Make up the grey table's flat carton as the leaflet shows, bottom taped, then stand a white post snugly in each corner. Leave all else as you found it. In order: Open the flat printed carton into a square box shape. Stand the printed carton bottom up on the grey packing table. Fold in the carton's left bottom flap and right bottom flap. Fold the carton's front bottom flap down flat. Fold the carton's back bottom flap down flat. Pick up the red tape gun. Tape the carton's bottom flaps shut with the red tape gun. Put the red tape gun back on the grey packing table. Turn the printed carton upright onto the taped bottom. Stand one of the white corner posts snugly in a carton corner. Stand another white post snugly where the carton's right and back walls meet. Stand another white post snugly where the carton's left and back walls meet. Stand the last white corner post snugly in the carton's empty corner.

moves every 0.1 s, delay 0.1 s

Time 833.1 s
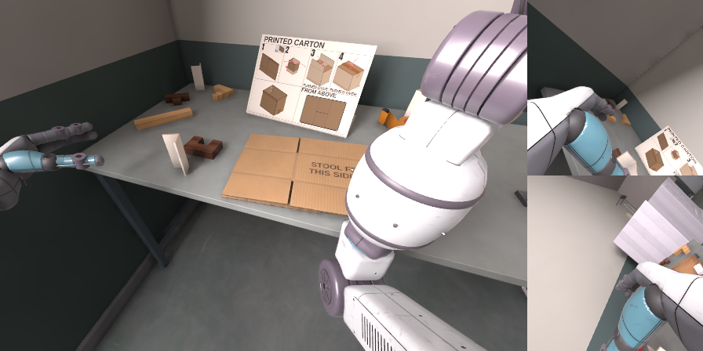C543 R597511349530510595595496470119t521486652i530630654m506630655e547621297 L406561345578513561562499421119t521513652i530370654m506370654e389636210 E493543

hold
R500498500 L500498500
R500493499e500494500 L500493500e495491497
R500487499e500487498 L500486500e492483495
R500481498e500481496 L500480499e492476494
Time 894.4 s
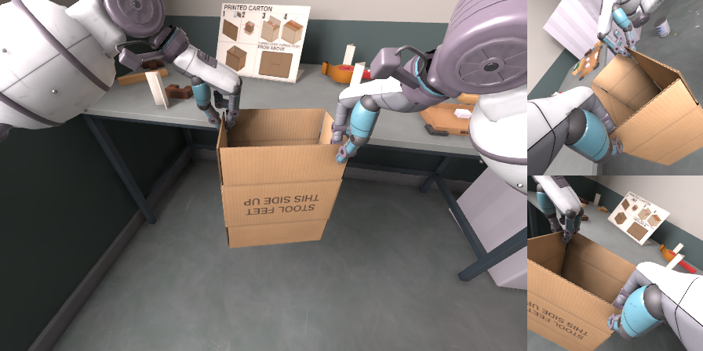C543 R537559337486599498487501599000t521548653i525567655m509555579e640570289 L475560368498599517401500487000t522451653i525432655m509444578e371546292 E493543

R500484499e499486497 L500483499e509498500
R500480499e498483497 L499480499501500501500e508493499
R500475500e497479498 L500476500e509488499
R500472500e496477499 L500472500e510485500
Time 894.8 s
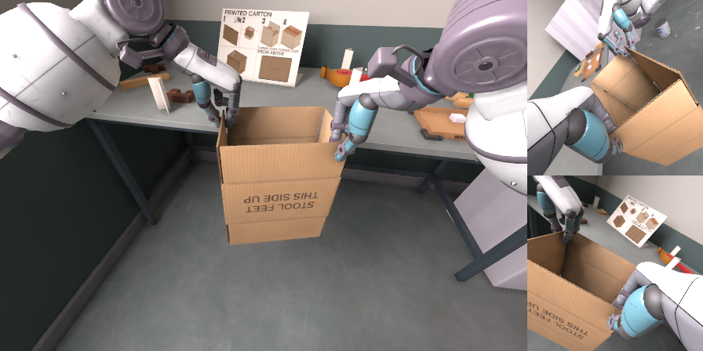C543 R537559339486599498487500599000t521548653i525567655m509555579e639571291 L474559370498598517401500487000t522451653i525432655m509444578e374552294 E493543

R500473500e497477499 L500473500e509484500
R500476500e498478498 L500475500e507483499
R500479499e499480497 L501479500e506483498
R500478500e499480497 L500479500e505482498
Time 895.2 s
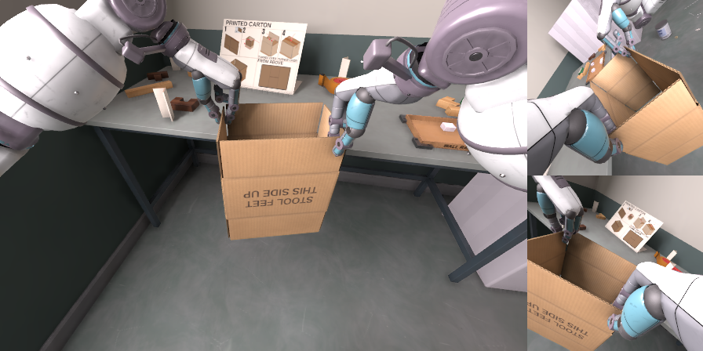C543 R536558342486599498487500599000t521548653i525567655m509555579e638572293 L474558373497598518401500487000t522451653i525432655m509444578e377556297 E493543

R500477500e499479497 L500478500e505482498
R500477500e499479498 L500477500e505482498
R500479500e499480497 L500478500e505482499
R500479500e499480498 L500479500e505482499
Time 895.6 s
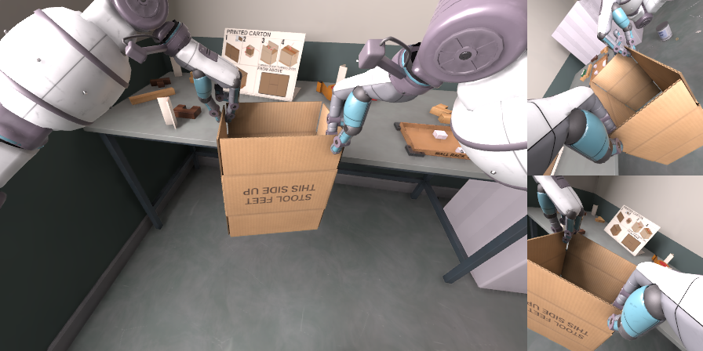C543 R536559344486599498487500599000t521548653i525567655m509555579e637573295 L474559376497598518401500487000t522451653i525432655m509444578e379558298 E493543

R500477500e499479499 L500477501e505482499
R500478500e499480498 L500479500e504482499
R500478500e499480498 L500478500e504481499
R500478500e499479498 L500477500e504481499
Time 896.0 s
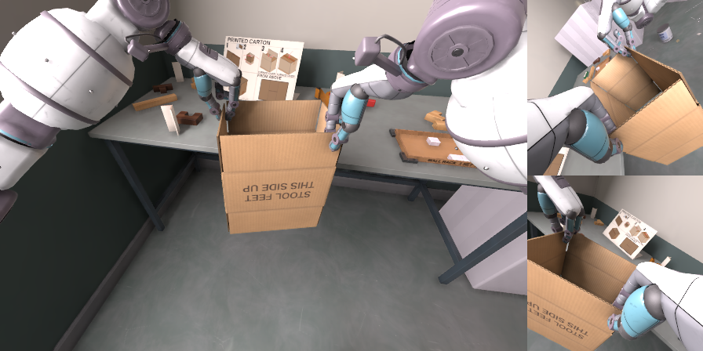C543 R536559346486599498487500599000t521548653i525567655m509555579e636573296 L473559378497598518401500487000t522451653i525432655m509444578e381560300 E493543

R501477500e499479498 L500477500e504481499
R501477500e499479498 L500477500e505481499
R500476500e499478499 L500476500e505481499
R500478500e499478498 L500478500e504481499
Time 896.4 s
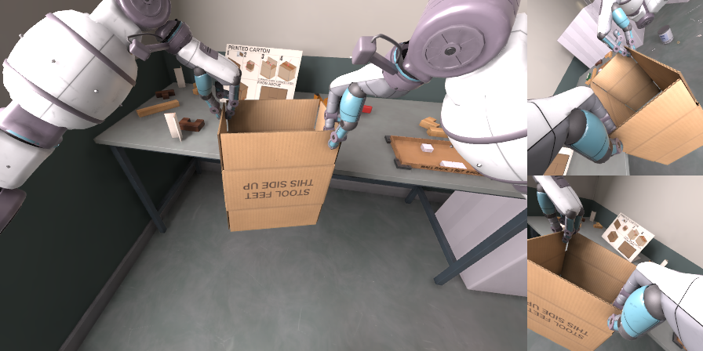C543 R535559349486599498487500599000t521548653i525567655m509555579e635574298 L473559380497598518401500487000t522451653i525432655m509444578e382561302 E493543

R500479500e499479498 L500479500e504482498
R500479500e499480497 L500479500e505482498
R500478500e499479497 L500479500e505482498
R500480500e499480496 L500482500e506484497
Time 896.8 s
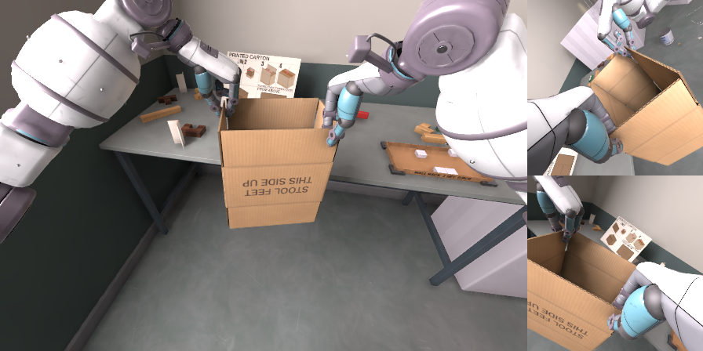C543 R535559351486599498487500599000t521548653i525567655m509555579e634575299 L473559383497598518401500487000t522451653i525432655m509444578e384563304 E493543

R500485500e500482493 L500485500e505485496
R500491500e501487494 L500491500e505490496
Re500495496 L500498500e505499498
hold
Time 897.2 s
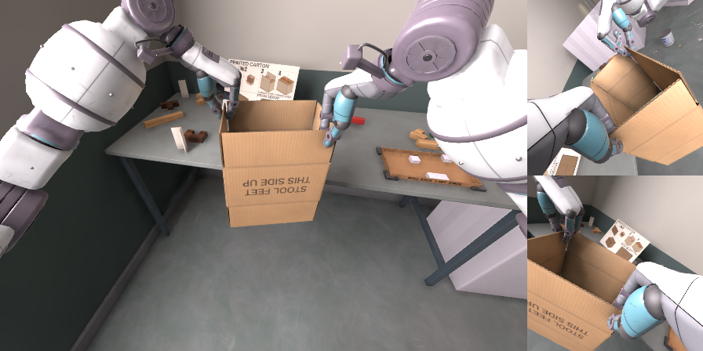C543 R535563354486599498487500599000t521548653i525567655m509555579e634577300 L472562386497598518401500487000t522451653i525432655m509444578e386567306 E493543

hold
R500498500500500500500 L500497500500500500500
hold
hold
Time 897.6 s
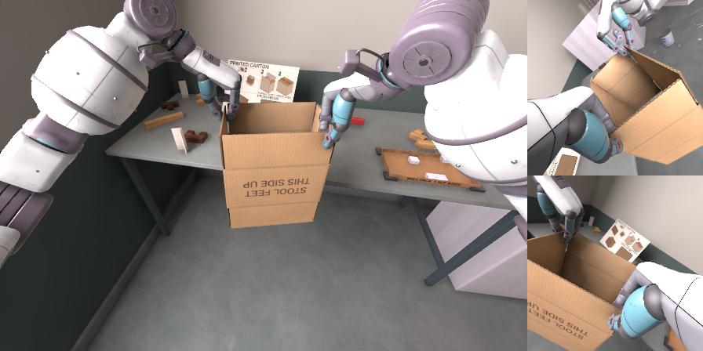C543 R535564355486599498487500599000t521548653i525567655m509555579e634578300 L472564386497598517401500487000t522451653i525432655m509444578e386568305 E493543

B504501499
B511502498
B521504496
B532506494
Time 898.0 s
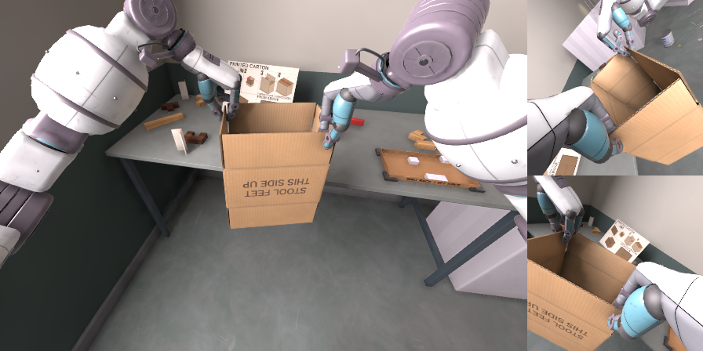C543 R535563355486599498487500599000t521548653i525567655m509555579e633578301 L472563386497598518401500487000t522451653i525432655m509444578e386568307 E493543

B542508491
B550509490
B557510488
B562511487
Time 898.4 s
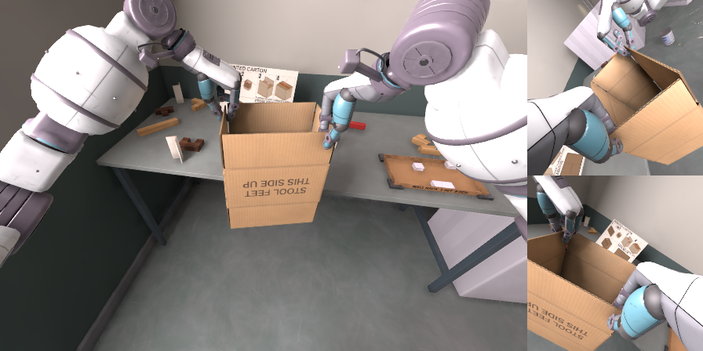C543 R535563355486599498487500599000t521548653i525567655m509555579e634578300 L472564386497598517401500487000t522451653i525432655m509444578e386568306 E493543

B566512486
B568512486
B569512486
L500500501 B568512487
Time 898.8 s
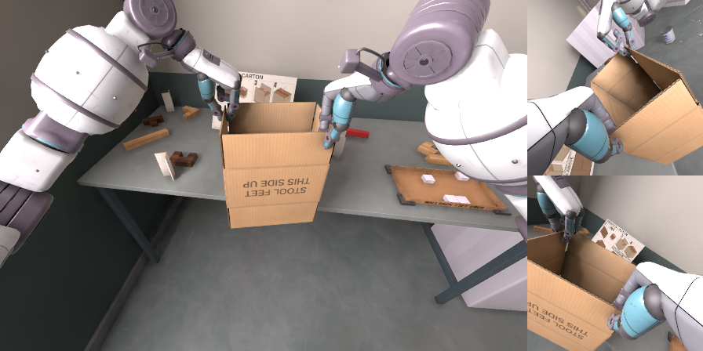C543 R535563355486599498487500599000t521548653i525567655m509555579e634578300 L472564386497598517401500487000t522451653i525432655m509444578e386568306 E493543

B565512487
B560511488
B554510489
B546508491
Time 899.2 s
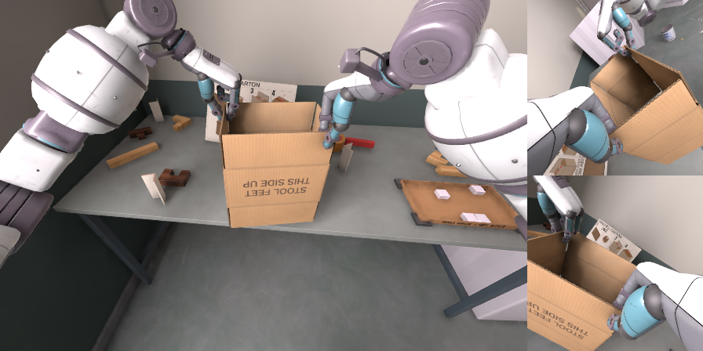C543 R535563354486599498487500599000t521548653i525567655m509555579e634578299 L472564386497599517401500487000t522451653i525432655m509444578e387568305 E493543

B537506492
B527505494
R501498497 B517503496
hold
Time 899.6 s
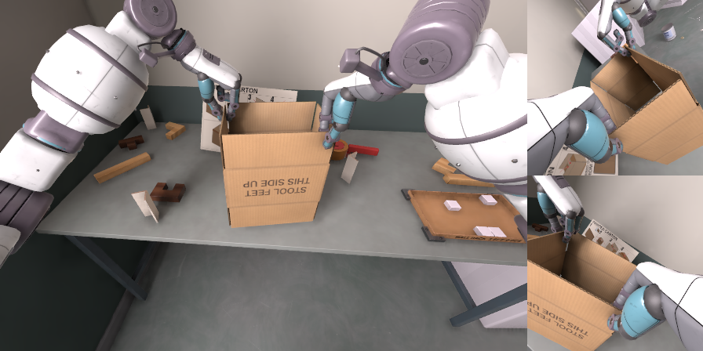C543 R535564354486599498487501599000t521548653i525567655m509555579e634578299 L472564386497599517401500487000t522451653i525432655m509444578e387568305 E493543

hold
hold
hold
hold
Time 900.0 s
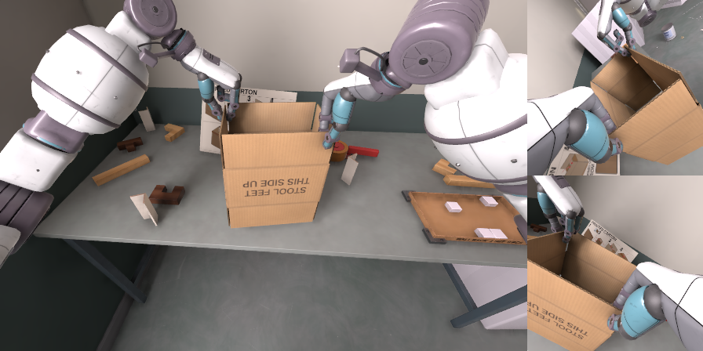C543 R535563355486599498487500599000t521548653i525567655m509555579e633578301 L472563386497598517401500487000t522451653i525432655m509444578e386568306 E493543

hold
hold
hold
hold
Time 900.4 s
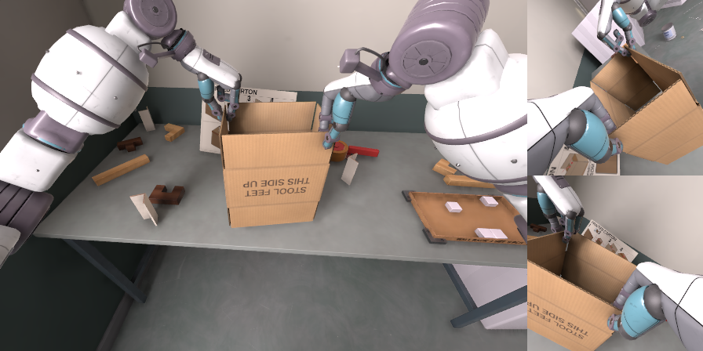C543 R535563355486599498487500599000t521548653i525567655m509555579e634578300 L472564386497599517401500487000t522451653i525432655m509444578e387568305 E493543

hold
R500501500 L500501500
R499508498e508495494 L498508498
R497516496e515491489 L497515495
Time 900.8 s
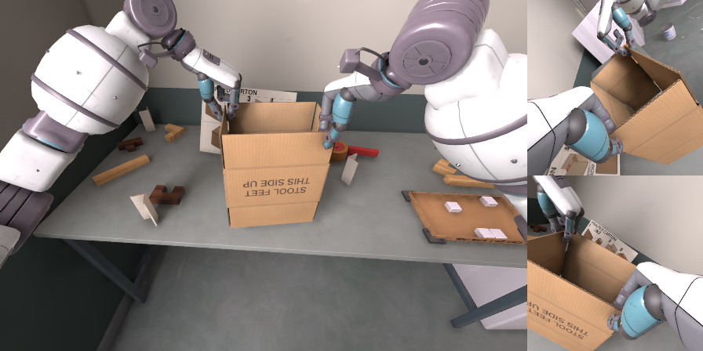C543 R535563355486599498487500599000t521548653i525567655m509555579e633578300 L472564386497598517401500487000t522451653i525432655m509444578e386568306 E493543

R498518495e513495489 L497517494
R499515496 L498515496
R499512498 L500512498
R500510500 L500510500
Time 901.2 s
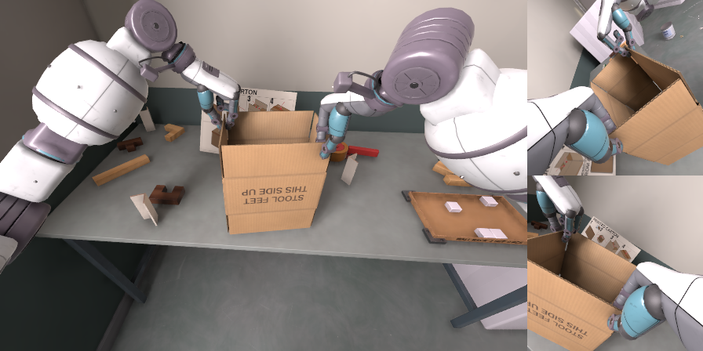C543 R534570353486599498487500599000t521548653i525567654m509555579e638577296 L471571384497598517401500487000t522451653i525432655m509444578e384573303 E493543

R500510501 L500510500
R500508500 L500509500
R500505500 L500505500
hold
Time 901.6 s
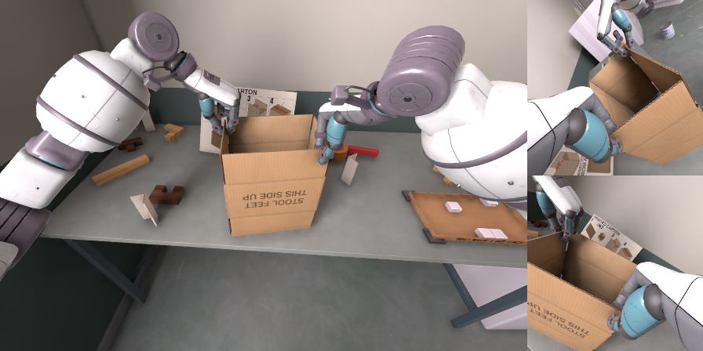C543 R534574353486599498487500599000t521548653i525567654m509555579e639578294 L471574384497598517401500487000t522451653i525432655m509444578e384574302 E493543

hold
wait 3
R501500499 L500499499
hold
R500499499
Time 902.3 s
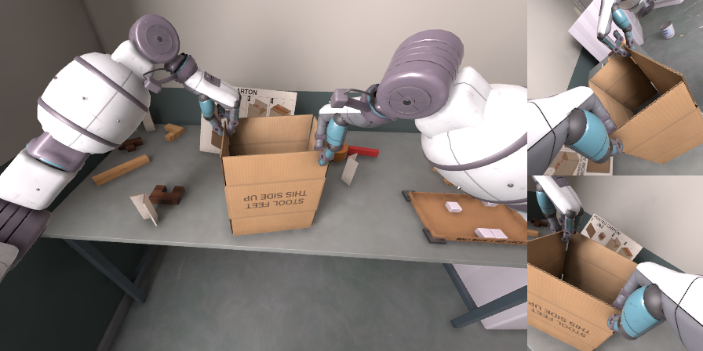C543 R534575353486599498487500599000t521548653i525567655m509555579e639578294 L472574384497598517401500487000t522451653i525432655m509444578e384575301 E493543

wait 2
R500500500t499507498i501492498 Lt502493497i501508497
Rt500502499i501497499 Lt501498499i501503499
Rt500499500i500500499 Lt500501500i500499500
Ri500501500
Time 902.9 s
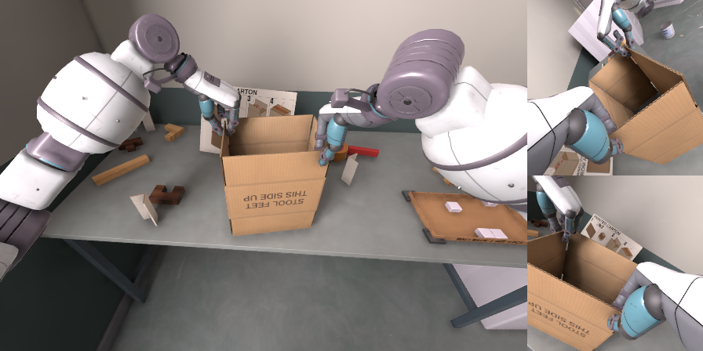C543 R534574353486599498487500599000t521548653i525567655m509555579e639578294 L471574384497598517401500487000t522452653i525432655m509444578e384575301 E493543

Li500499500
Rt500499500i500501500 Lt500501500i500499500
Rt500497500i500503500 Lt500503500i499497500
Rt500492500i499508499m500499503 Lt500508500i499493500m500501503
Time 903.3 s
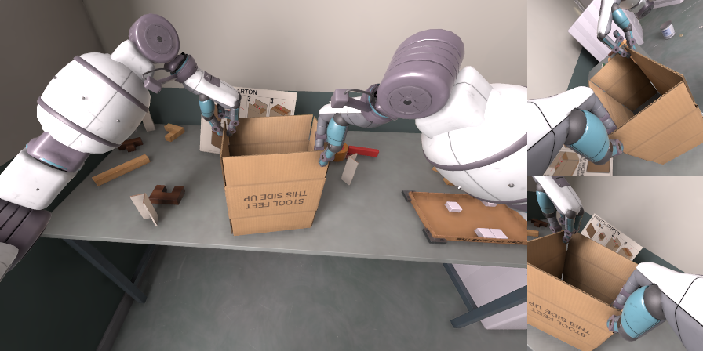C543 R534574353486599498487500599000t521546653i525569655m509555579e639578294 L471574384497598517401500487000t522453653i525430655m509444578e384575301 E493543

Rt500489500i498511500m500500505 Lt500510500i499491500m500501505
Rt500488500i498512500m500497507 Lt500511500i499489500m500503507
Rt500489500i498511500m500499508 Lt500511500i499489500m500500508
Rt500489500i498511500m500501505 Lt500511500i499489499
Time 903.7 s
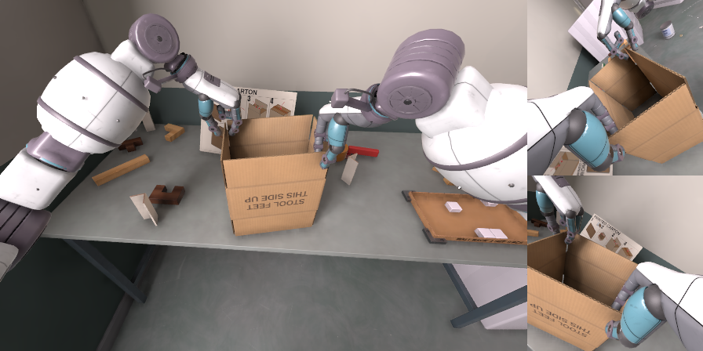C543 R534574353486599498487500599011t521536653i523580655m509554584e639578294 L471574384497598517401500487009t522463653i524421655m509446583e384575301 E493543

Rt500489500i498511500m500502504 Lt500511500i498489499m500500503
Rt500491500i499509500m500500503 Lt500510500i499491500m500500503
Rm499500503 Li499494500m500500504
Ri500502500m499500503
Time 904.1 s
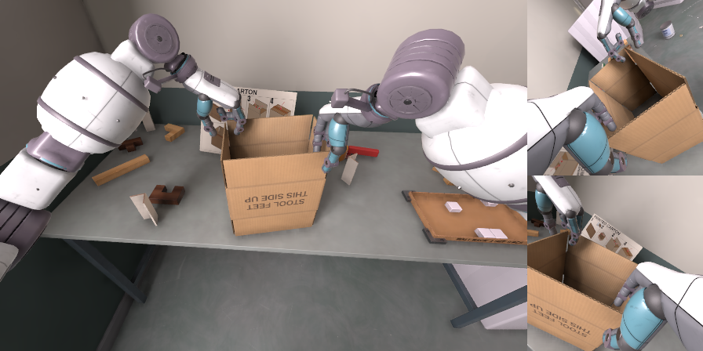C543 R534574353486599498487500599031t521523653i521594655m509554590e639578294 L471574384497598517401500487029t521476653i522407654m509446590e384575301 E493543

hold
Rm500500501
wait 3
L500499500
R500498500 L500498500
R500491500 L500491500
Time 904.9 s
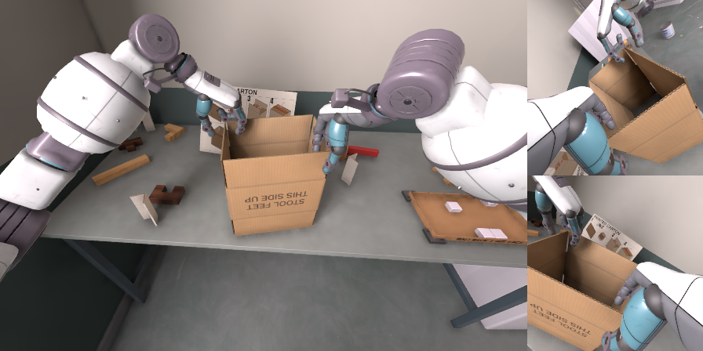C543 R534574353486599498487500599035t521520653i522596655m508554593e639578294 L471574384497598517401500487034t521479653i521404654m509446593e384575301 E493543

R500483500 L500484500
R500477500 L500477500
R500474500 L500475500
R501473501e500479510 L500472500500499499500
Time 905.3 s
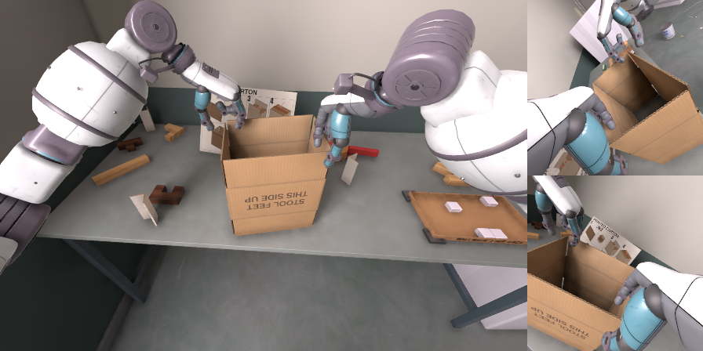C543 R534568353486599498487500599035t521520653i522596655m508554593e638576297 L471568384497598517401500487034t521479653i521404654m509446593e384572303 E493543

R502475502500500501500e505472506 L499474499499496498500
R504483504499501502500e508480500 L497482497497491496500
R505493506498502504500 L496492496495487495500
R506498509499502505500 L495498496494485494500
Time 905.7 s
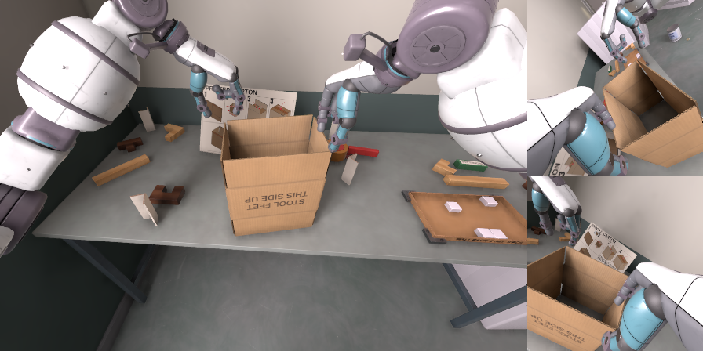C543 R535559354485599498488500599035t521520653i522596655m508554593e639567300 L471559384499599515402502481034t521479653i521404654m509446593e384567305 E493543

R506500509499502505500 L495500496494484494500
R507500509498502504500 L495500495495483493500
R507500509498502504500 L495500494495483493500
R507501509499503504500 L495501494494483493500
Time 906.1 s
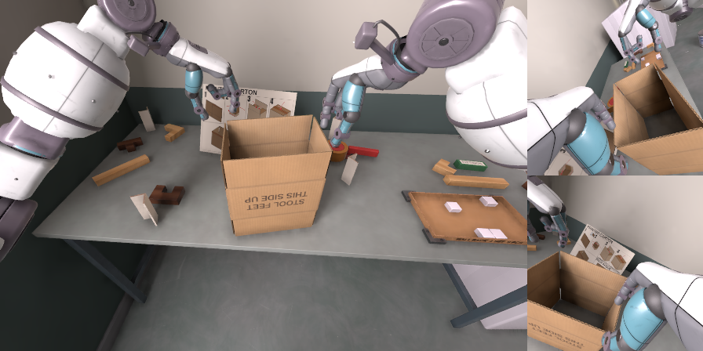C543 R537558357478598496491502600035t521520653i522596655m508554593e641568297 L469558381506600508409508458034t521479653i521404654m509446593e381570301 E493543

R507501509499503505500 L495500495494483493500
R507500509499502505500 L495501494494484494500
R507501509498502504500 L495500494494484494500
R507501509498502504500 L495500495494483493500
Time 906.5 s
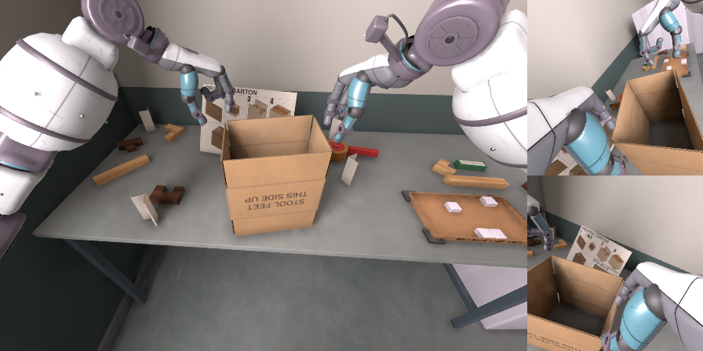C543 R539558361472596495494504600035t521520653i522596655m508554593e643569294 L468558379514599501423512437034t521479653i521404654m509446593e377574296 E493543

R507500509499503504500 L494500495494483493500
R507500509499503505500 L494500494494483494500
R507501509499502505500 L495501493495483494500
R507501509498502504500 L495501494495483494500e489504489
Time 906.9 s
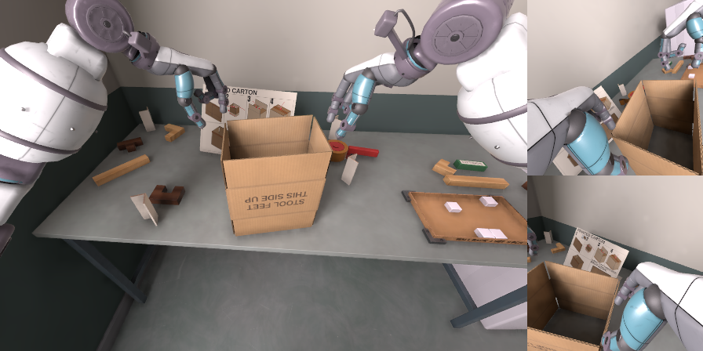C543 R542559365466594494497506600035t521520653i522596655m508554593e644570292 L466558376524597497443512419034t521479653i521404654m509446593e373576292 E493543

R506500509499502504500 L495500494494484493500
R506501509499503505500 L494500494494484493500
R507501509499503505500 L495501494494483493500
R507501508498502504500 L496501494494483494500
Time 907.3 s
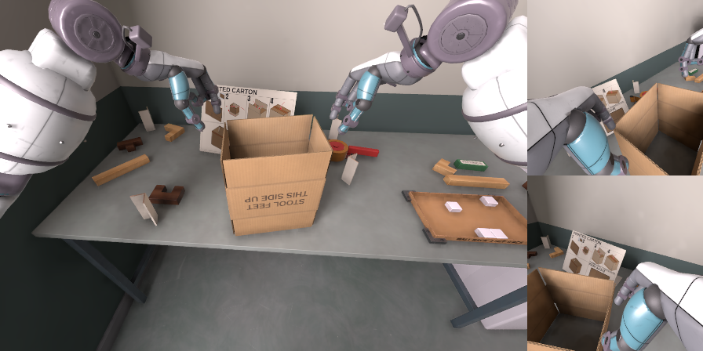C543 R545558368459591493500508600035t521520653i522596655m508554593e645572290 L464557373534594497465510407034t521479653i521404654m509446593e369578287 E493543

R507500508498502504500e498508498 L495500493494483494500
R507501509499502504500e497509498 L494501493494483494500
R506502509499502504500 L494501493494484494500
R506501509498503504500 L495500494494484494500
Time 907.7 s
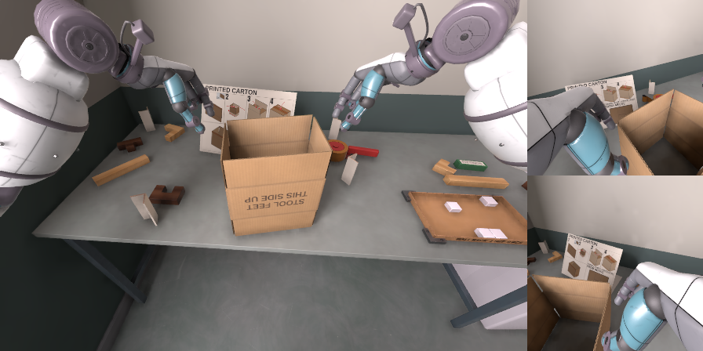C543 R547559372453588492502510599035t521520653i522596655m508554593e645574289 L462558371544590499490503401034t521479653i521404654m509446593e367580284 E493543

R507501509498503505500 L496500494494483494500
R507500509499502505500 L496501493494483494500
R507502509499502504500 L495503493494484494500
R506509507499502503500 L495509494495486495500
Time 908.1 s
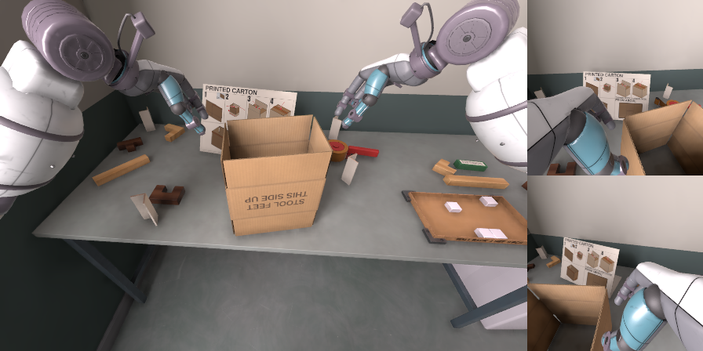C543 R550559376447585492505513599035t521520653i522596655m508554593e645576288 L460558368552585503514495401034t521479653i521404654m509446593e366582282 E493543

R505520506499502503500 L495520495496489496500
R505535504 L496535497498494498500
R505543502 L496543499
R503531500 L498531499
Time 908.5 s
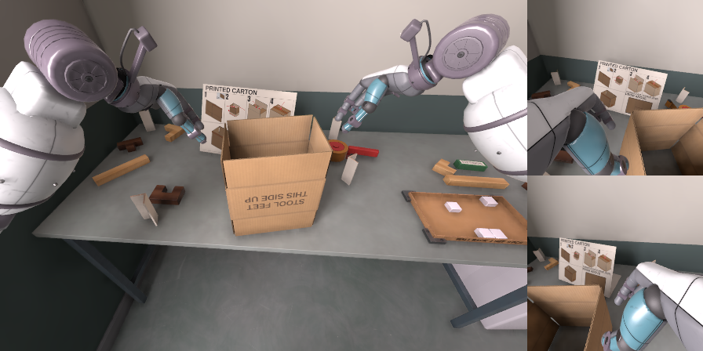C543 R552567378444582492507515599035t521520653i522596655m508554593e647579283 L459566366556582507529488405034t521479653i521404654m509446593e364587277 E493543

R501512500 L499511499500500500500
L500500500
hold
hold
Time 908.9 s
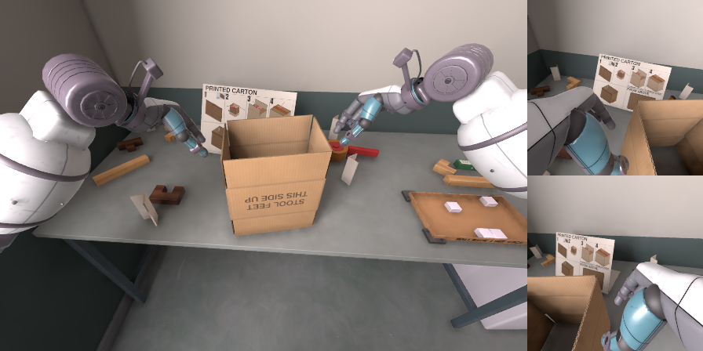C543 R553575378444582492507515599035t521520653i522596655m508554593e648582279 L458574366557582507529488405034t521479653i521404654m509446593e364591273 E493543

hold
R497503500500493499500 L505503499499505501500
R493506500500486498500 L511506497498510502500
R491508501500485498500 L515508498498510502500
